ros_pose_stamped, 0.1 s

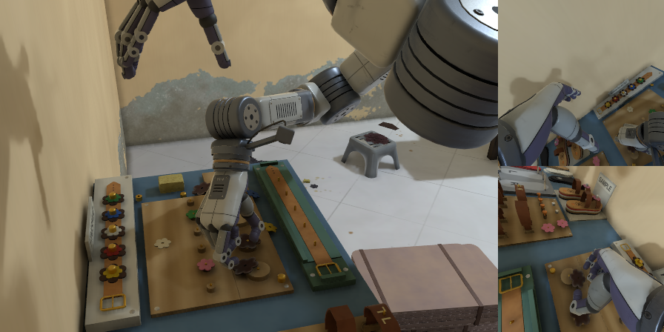R 527 15 26, -29 10 -95, 63 77 -11, 29, tips 16 17 107, 16 77 107, 6 43 74, -10 40 65, -22 39 59. L 612 28 355, 0 0 -100, -100 0 0, 96, tips 15 12 123, 21 -106 124, 4 -106 125, -13 -107 122, -28 -104 102. Base. Camera 608 659 546, -12 -87 -48, -99 14 -1
right_pose: {position: {x: 0.5274, y: 0.0155, z: 0.0261}, orientation: {x: -0.337, y: -0.928, z: 0.000, w: 0.157}}
right_gripper: {position: 0.0286}
right_thumb: {thumb_x: 0.0158, thumb_y: 0.0169, thumb_z: 0.1066}
right_index: {index_x: 0.0163, index_y: 0.0774, index_z: 0.1072}
right_middle: {middle_x: 0.0063, middle_y: 0.0434, middle_z: 0.0738}
right_ring: {ring_x: -0.0096, ring_y: 0.0399, ring_z: 0.0651}
right_little: {little_x: -0.0216, little_y: 0.0393, little_z: 0.0592}
left_pose: {position: {x: 0.6118, y: 0.0281, z: 0.3547}, orientation: {x: 0.707, y: -0.707, z: 0.000, w: 0.000}}
left_gripper: {position: 0.0960}
left_thumb: {thumb_x: 0.0151, thumb_y: 0.0120, thumb_z: 0.1231}
left_index: {index_x: 0.0211, index_y: -0.1057, index_z: 0.1242}
left_middle: {middle_x: 0.0040, middle_y: -0.1062, middle_z: 0.1253}
left_ring: {ring_x: -0.0125, ring_y: -0.1069, ring_z: 0.1216}
left_little: {little_x: -0.0281, little_y: -0.1044, little_z: 0.1022}
base: {forward: 0.0000, left: 0.0000, turn_left: 0.000}

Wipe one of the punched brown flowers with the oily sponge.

right_pose: {position: {x: 0.5288, y: 0.0228, z: 0.0213}, orientation: {x: -0.336, y: -0.925, z: -0.001, w: 0.176}}
right_gripper: {position: 0.0287}
right_thumb: {thumb_x: 0.0165, thumb_y: 0.0175, thumb_z: 0.1070}
right_index: {index_x: 0.0163, index_y: 0.0775, index_z: 0.1072}
right_middle: {middle_x: 0.0063, middle_y: 0.0441, middle_z: 0.0733}
right_ring: {ring_x: -0.0097, ring_y: 0.0403, ring_z: 0.0652}
right_little: {little_x: -0.0209, little_y: 0.0387, little_z: 0.0594}
left_pose: {position: {x: 0.6114, y: 0.0275, z: 0.3549}, orientation: {x: 0.707, y: -0.707, z: 0.000, w: 0.000}}
base: {forward: -0.0002, left: 0.0000, turn_left: 0.000}
